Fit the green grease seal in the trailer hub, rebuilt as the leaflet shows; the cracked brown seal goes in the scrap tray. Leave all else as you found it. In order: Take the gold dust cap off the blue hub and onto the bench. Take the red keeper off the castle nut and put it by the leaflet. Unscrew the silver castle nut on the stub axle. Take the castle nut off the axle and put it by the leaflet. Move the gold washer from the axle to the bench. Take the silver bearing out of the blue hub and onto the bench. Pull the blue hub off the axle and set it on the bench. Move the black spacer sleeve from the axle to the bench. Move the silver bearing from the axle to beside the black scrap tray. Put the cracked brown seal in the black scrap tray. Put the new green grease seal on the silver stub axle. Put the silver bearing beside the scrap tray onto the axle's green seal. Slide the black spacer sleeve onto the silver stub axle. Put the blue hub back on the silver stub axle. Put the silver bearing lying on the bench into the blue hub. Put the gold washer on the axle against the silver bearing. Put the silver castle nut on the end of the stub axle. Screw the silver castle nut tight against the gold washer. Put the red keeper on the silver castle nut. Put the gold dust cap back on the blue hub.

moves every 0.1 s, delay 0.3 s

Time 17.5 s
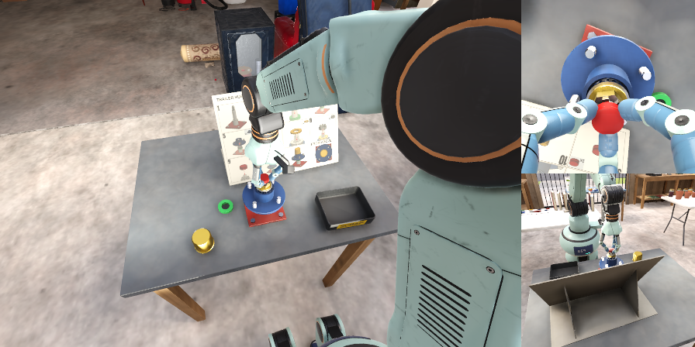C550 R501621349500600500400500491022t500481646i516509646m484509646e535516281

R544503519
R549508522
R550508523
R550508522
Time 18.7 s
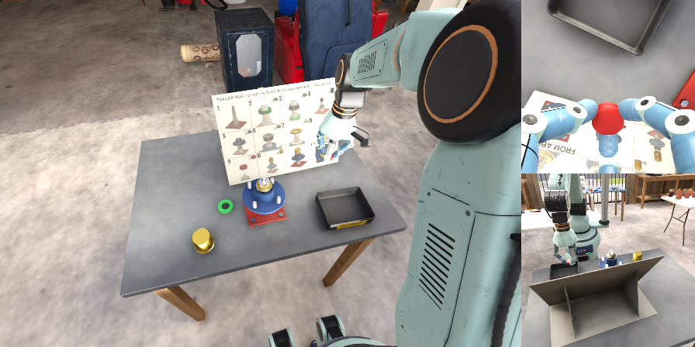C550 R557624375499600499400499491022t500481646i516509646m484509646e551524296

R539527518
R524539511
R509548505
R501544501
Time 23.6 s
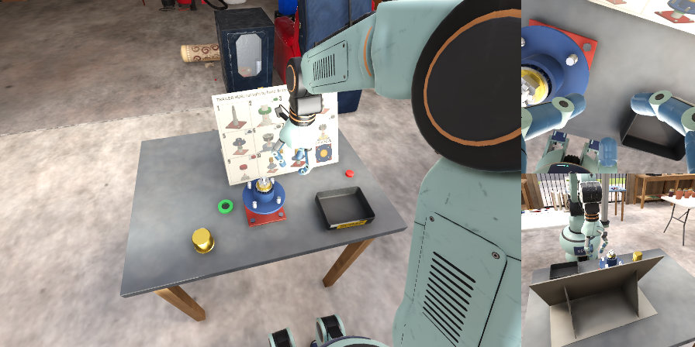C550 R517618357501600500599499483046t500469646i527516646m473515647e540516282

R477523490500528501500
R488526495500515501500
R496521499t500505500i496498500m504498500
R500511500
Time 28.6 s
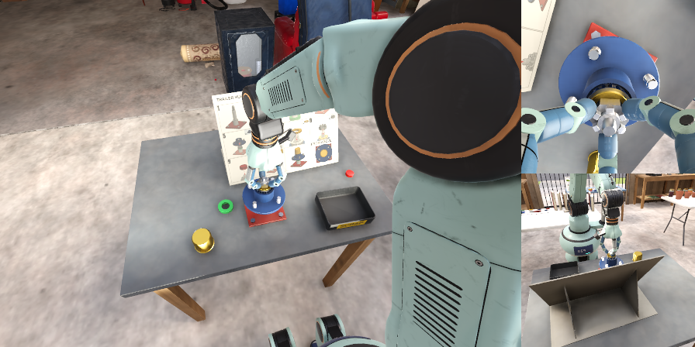C550 R501627349500600500527500404029t500478646i520512646m481511646e534517283

Rm495503500
R500500500500504500500t500499500m498501500
R500500500500524500500m500499500
R500500500500544500500
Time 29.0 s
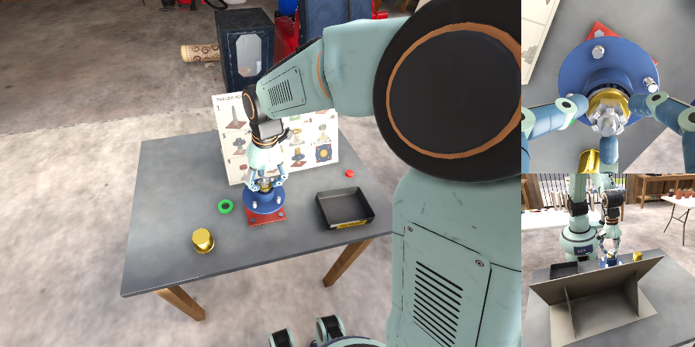C550 R501627349500600500527500404044t500470647i526515647m475516646e534517283

R500500500500553500500
R500500500500556500500
R500500500500555500500
R500500500500556500500
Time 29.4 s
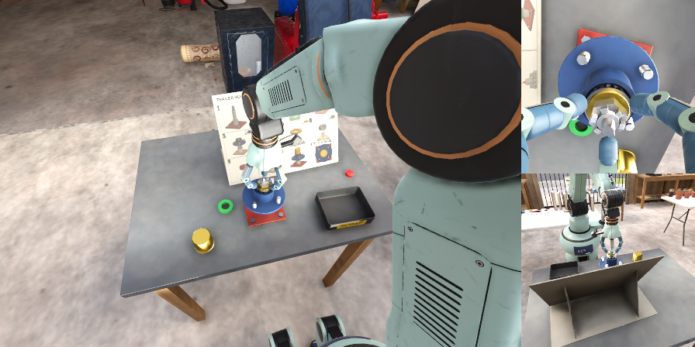C550 R501627349500600500463500407043t500471647i526515647m475515646e534517283

R500500500500555500500
R500500500500555501500
R500501500500556501500
R500501500500556500500
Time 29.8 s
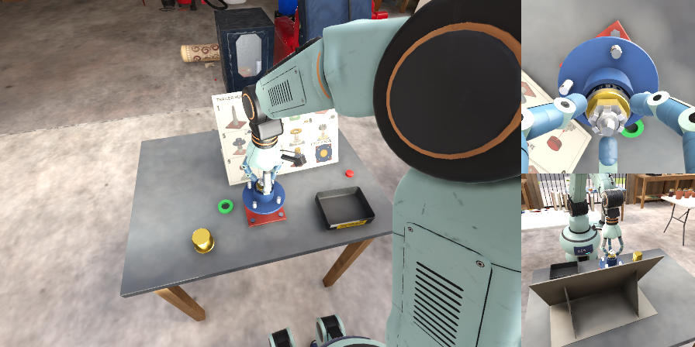C550 R501627349500600500411500455043t500471647i526515647m475515646e534517283

R500500500500555500500
R500500501500555501500
R500500500500556501500
R500500500499556500500
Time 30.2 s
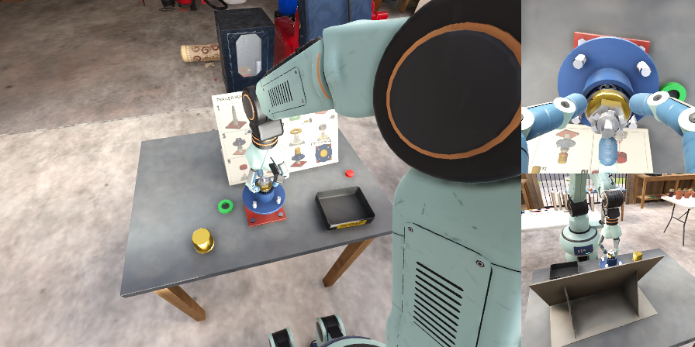C550 R501627349500600500407500536043t500471647i526515647m475515646e534517283

R500500500499555500500
R500500500500555501500
R500500500500555501500
R500500500500555500500
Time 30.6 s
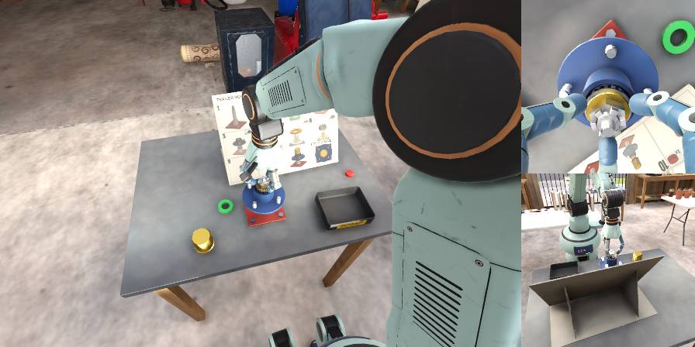C550 R501627349500600499465501594043t500471647i526515647m475515646e534517284

R500500500500555500500
R500500500500556500500
R500500500500556500500
R500500500500555500500
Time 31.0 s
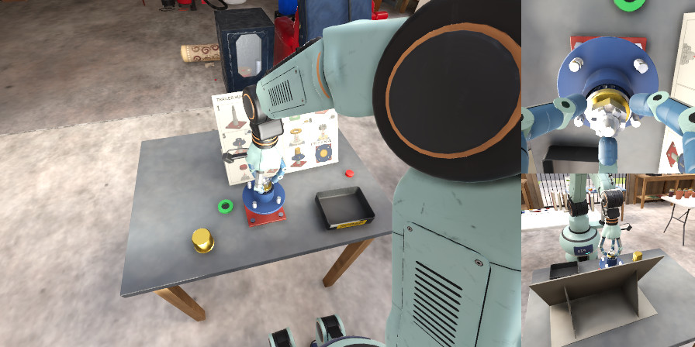C550 R501627349500600500555500583043t500471647i526515647m475515646e534517283

R500500500500555500500
R500500500500554501500t500505500i495497500m504498500
R500500500500545500500
R500500500500532500500t500505500i495497500m504498500
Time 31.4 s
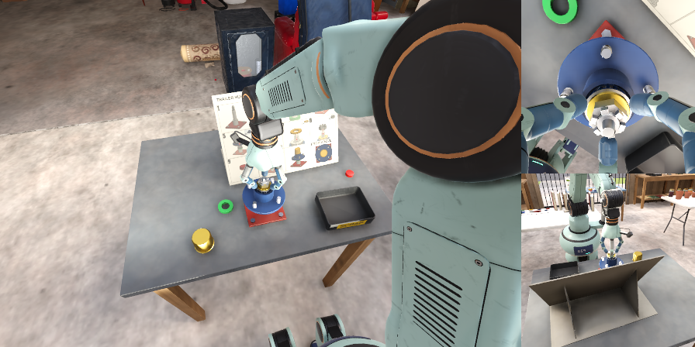C550 R501627349500600500597500526043t500471647i526515647m475515646e534517284

R500500500500518500500t500505500i495497500m504498500
Rt500505500i495497500m504498500
R500500500t500505500i495497500m504498500
Rt500500499i499499499m504497500
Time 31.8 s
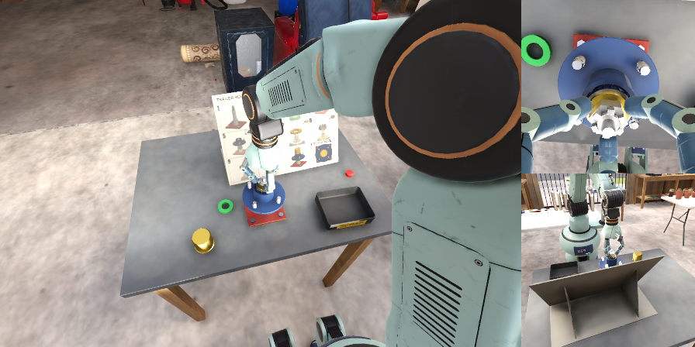C550 R501627349500600500597500476032t500476647i520512647m479512646e534517283

R500501500500496500500t500507497i490494495m508495496
R500501500500477500500t500519491i476486485m522487487
R500500500501456500500t500524488i471483481m527485482
R500500500501446500500t500524487i471482479m528485481
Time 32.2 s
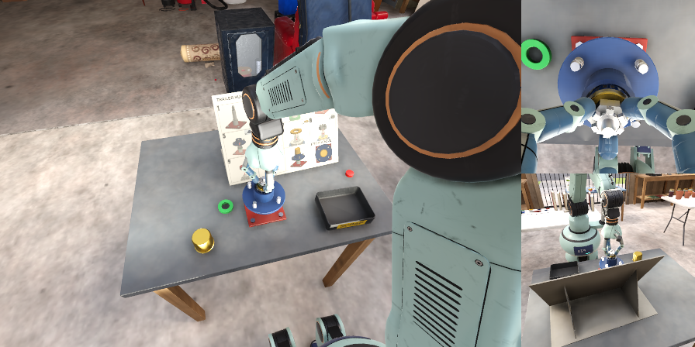C550 R501627349500600500597500477027t500478646i518511647m481511647e534517284

R500499500500444500500t500526485i468480476m531483477
R500499500500445499500t500528483i466478472m534481474
R500499500500444499500t500529482i464478470m535480472
R500499500500445500500
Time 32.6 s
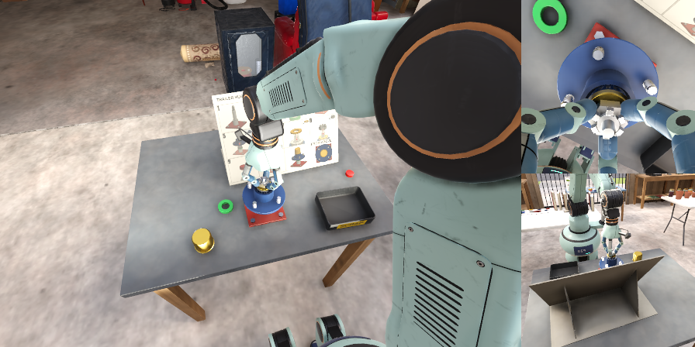C550 R501627349500600500582500557024t500480646i517511646m482510646e534517283

R500499500500444500500
R500499500500444500500
R500499500500445500500
R500499500500445499500
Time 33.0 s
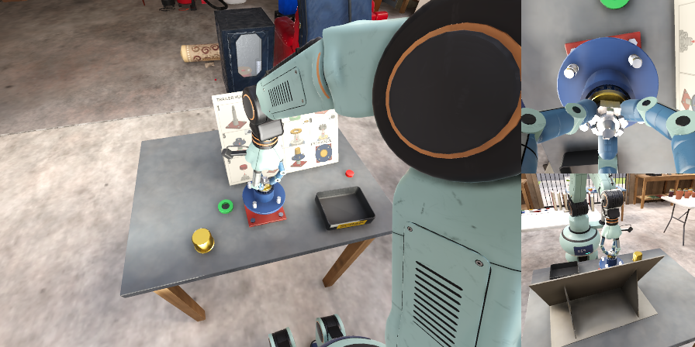C550 R501627349500600500522500598024t500481646i516511646m482510646e534517283

R500499500500445499500
R500499501500444500500i465477471m536481472
R500499501500444500500
R500499500501444500500
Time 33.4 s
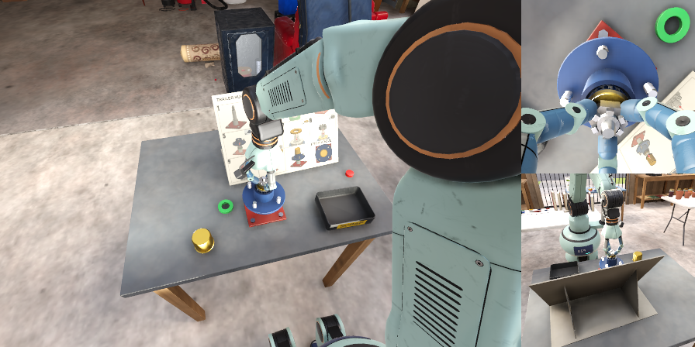C550 R501627349500600500443500582024t500481646i516511646m482510646e534517283

R500499500500445500500
R500499500500445499500
R499499500501445499500
R499499500501444500500
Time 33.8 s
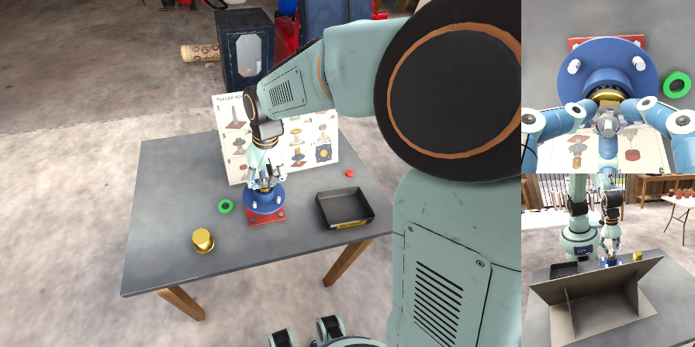C550 R501627349500600500401500513024t500481646i517510646m483510646e534517283

R500499500500445500500
R500499500500444499500
R499499500500444499500
R500499500500445500500
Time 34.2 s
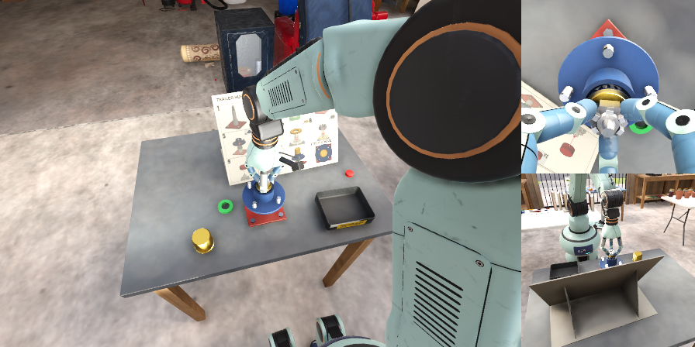C550 R501627349500600500424500435024t500481646i517510646m483510646e534517283

R500499500500447500500t500522488i472482480m528485481
R500499500501455500500t500508497i489493495m510494495
R500499500500466500500t500499500i501500500m499500500
R500499500500482500500t500497500i502501500m497501500
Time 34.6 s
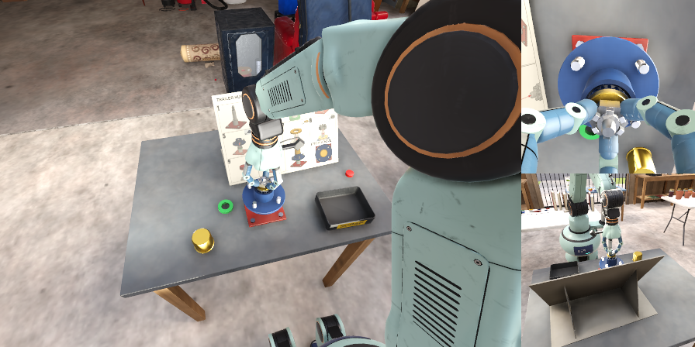C550 R501627349500600500496500400024t500481646i517510646m483510646e534517284

Rt500495500i504502500m496502500
Rt500492500i508504500m494504500
Ri508504499m494504500
Rt500496500i505502499m496502500
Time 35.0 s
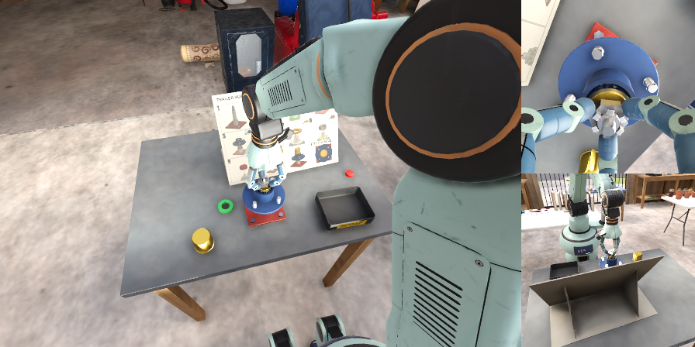C550 R501627349500600500527500404031t500477646i520512647m480512646e534517283

R500501500500504500500i501500500
R500500500500523500500
R500500500500544500500
R500500500500553501500
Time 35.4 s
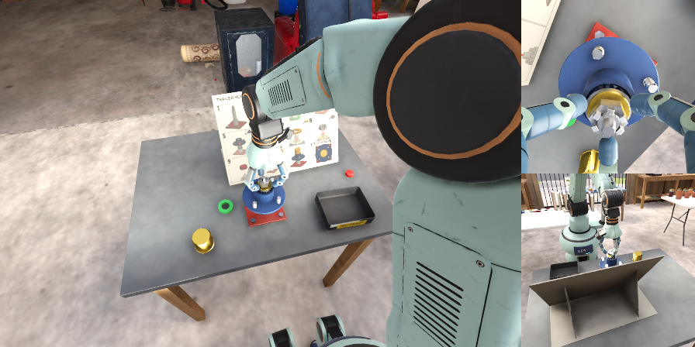C550 R501627349500600500525500403044t500471646i526515646m474515646e534517283

R500500500500556501500
R500500500500555500500
R500500500500555500500
R500500500500556500500
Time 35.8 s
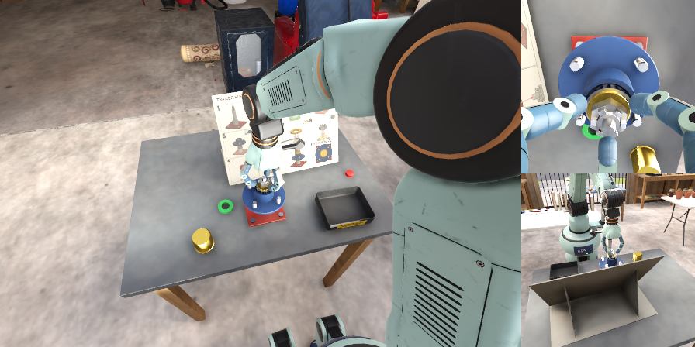C550 R501627349500600500453500412043t500471646i526515647m474514646e534517283

R500500500500556501500
R500500500500555501500
R500500500499555500500
R500500500499555500500
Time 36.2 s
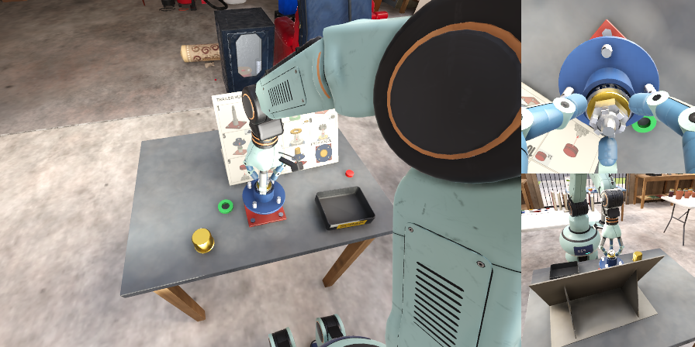C550 R501627349500600500403500475043t500471646i525515647m474514646e534517283

R500500500500556501500
R500500500500555501500
R500500500500555500500
R500500500500555500500
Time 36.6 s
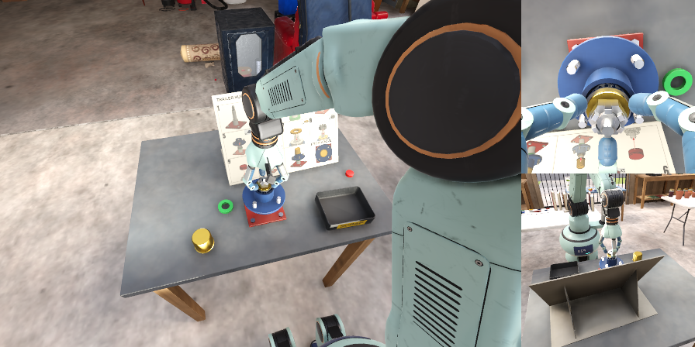C550 R501627349500600500423500564043t500471646i525515647m474514646e534517283

R500500500500555500500
R500500500500555501500
R500500500500555501500
R500500500500555500500
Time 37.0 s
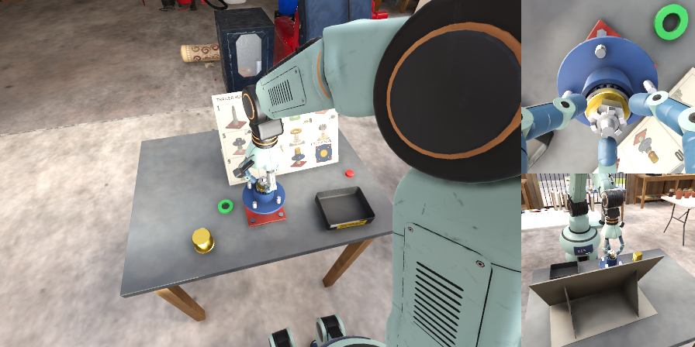C550 R501627349500600500485500599043t500471646i525515647m474514646e534517283

R500500500500555500500
R500500500500556501500
R500500500500556501500
R500500500500555500500
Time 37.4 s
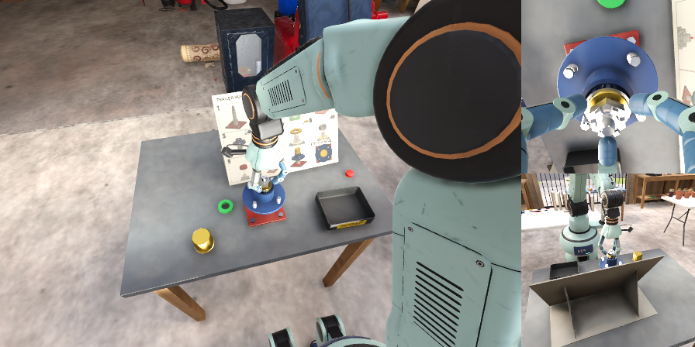C550 R501627349500600500563500578043t500471646i525515647m474514646e534517283

R500500500500553500500t500504500i496498500m504498500
R500500500500544500500
R500500500500533500500i495498500
R500500500500518500500t500504500i495497500m504498500
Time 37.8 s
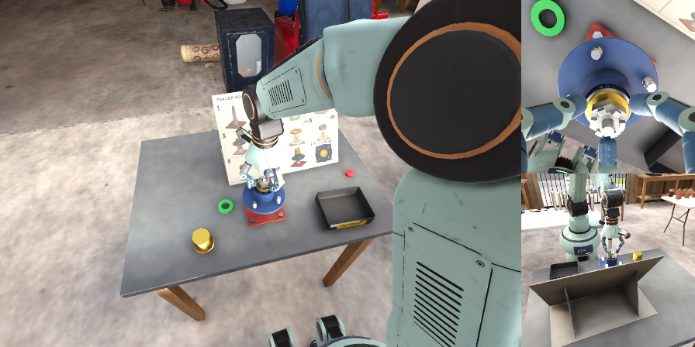C550 R501627349500600500600500498040t500472646i524514647m476514646e534517283

Rt500504501i496497500
Ri496497500m504498501
Rt500504500i498499500m504498500
R500500500500496500500t500501499i500500499m504498500
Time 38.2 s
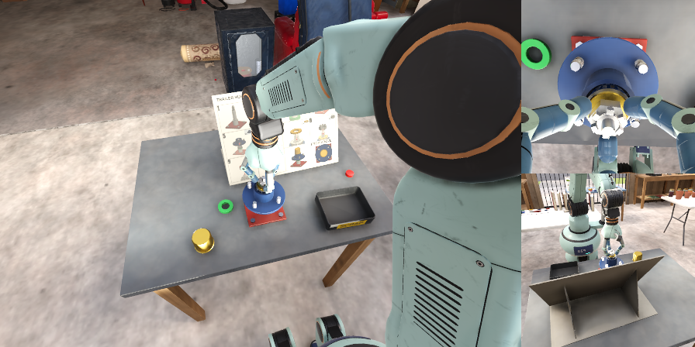C550 R501627349500600500597500475031t500477646i519511647m479512646e534517283

R500500500500477500500t500512495i485491492m514492493
R500500500500456500500t500521489i474484483m525486484
R500500500500446500500t500525487i470482480m529484480
R500500500500445500500t500526485i468481476m531483477
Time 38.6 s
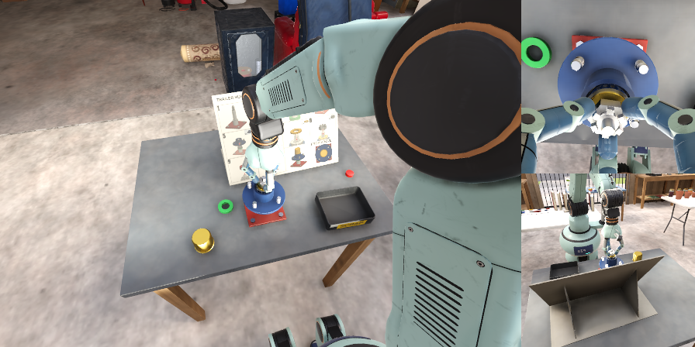C550 R501627349500600500599500489027t500478647i518511646m481510647e534517283

R500499500500445500500t500528483i466479473m534481474
R500499500500444500500t500529482i465479471m535481472
R500499500500445500500
R500499500500444499500
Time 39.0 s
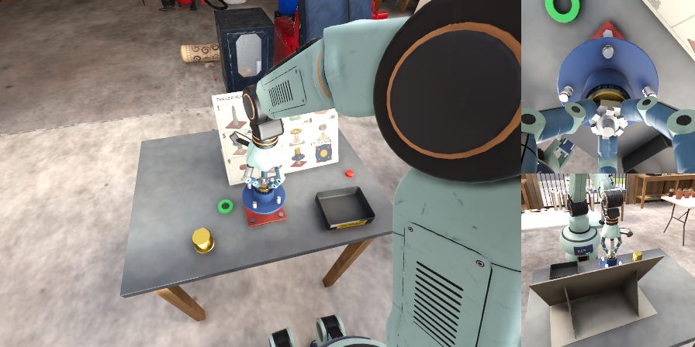C550 R501627349500600500575500566024t500480646i517510646m482510646e534517283

R500499500501444499500
R500499500500445500500
R500499500500444500500
R500499500500445500500
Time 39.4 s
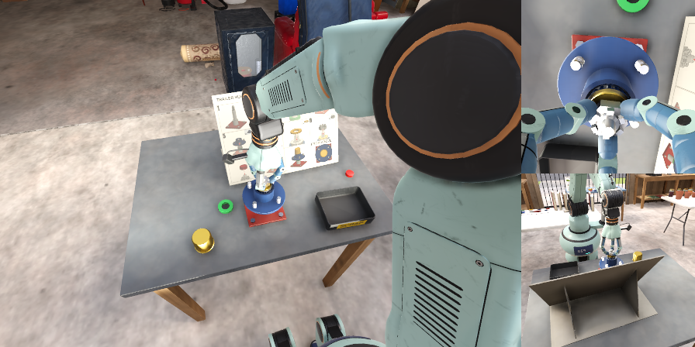C550 R501627349500600500502500600024t500480645i517510646m482510646e534517283

R500499500500445499500
R500499501500445499500
R500499500500444500500
R500499500500445500500
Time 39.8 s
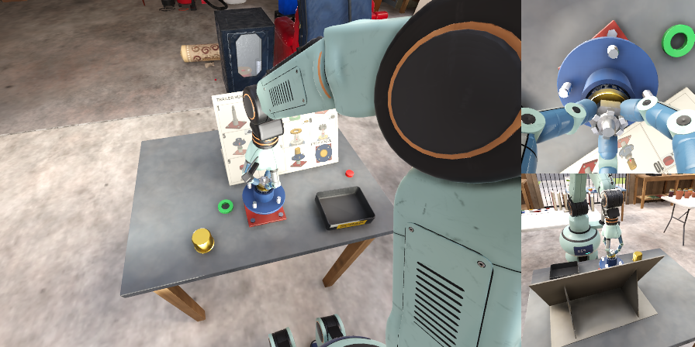C550 R501627349500600500427500569024t500481645i517510646m482510646e534517283

R500499500500445499500
R499499500500444499500
R499499500500445500500
R500499500500444500500
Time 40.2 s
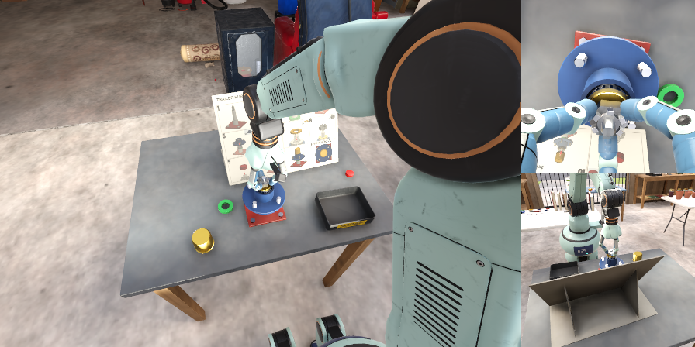C550 R501627349500600500400500492024t500481645i517510646m482510646e534517283

R500499500501445500500
R499499500501445500500
R499499500500444500500
R500499500500446499500t500522489i472482481m528485481
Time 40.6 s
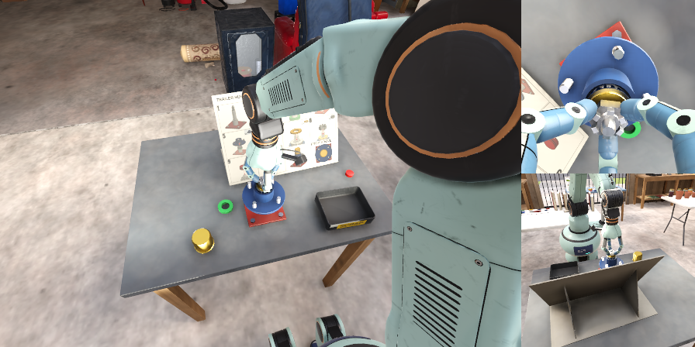C550 R501627349500600500448500415024t500481645i517510646m483510646e534517283

R500499500501456500500t500508497i489493495m511494495
R500499500500467500500t500499500i501500500m499500500
R500499500500482500500t500497500i502502500m497501500
Rt500496500i504502500m496502500
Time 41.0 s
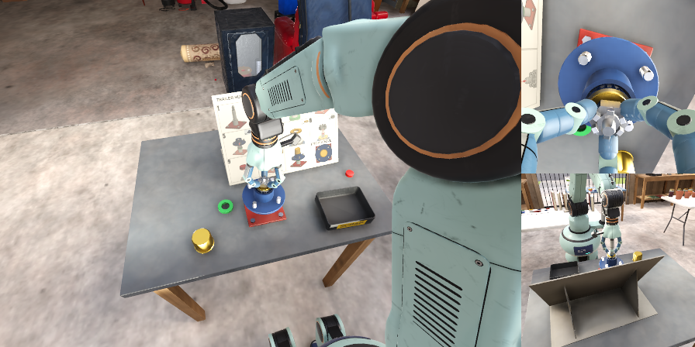C550 R501627349500600500511500401025t500480646i517510646m482510646e534517283

Rt500492500i507503500m494504500
R500500500500500500500i507503500
Rt500496500i504502500
R500501500500504500500
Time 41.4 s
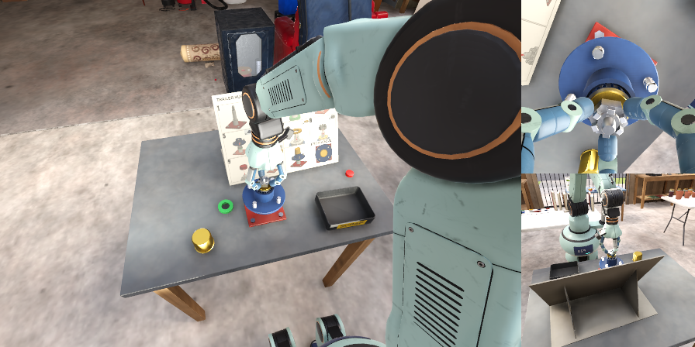C550 R501626349500600500527500404034t500475646i521513646m478512646e534517283

R500500500500523500500
R500500500500544500500
R500500500500554500500
R500500499500555501500
